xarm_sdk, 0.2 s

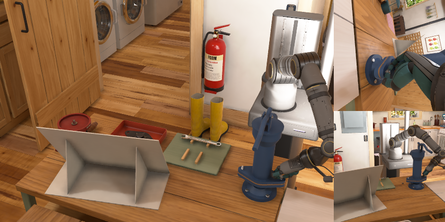R 503 98 77, -30 -34 -89, 56 -82 13, 4, tips 14 27 90, 15 49 91, 6 38 53. Base. Camera 1646 207 1035, -77 -36 -53, -41 91 -2
arm.set_servo_cartesian([502.7, 97.6, 76.6, 171.8, 25.9, 30.5])
arm.set_gripper_position(37)
arm.move_thumb(13.7, 27.0, 89.9)
arm.move_index(15.3, 48.5, 91.0)
arm.move_middle(5.6, 37.7, 53.2)
base.move(0.0, 0.0, 0.0)

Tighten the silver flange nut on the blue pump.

arm.set_servo_cartesian([501.1, 98.4, 77.4, 167.3, 30.1, 11.5])
arm.set_gripper_position(0)
arm.move_thumb(15.6, 33.8, 86.6)
arm.move_index(16.2, 43.6, 87.8)
arm.move_middle(5.6, 37.3, 53.4)
base.move(0.0, -0.1, 0.0)
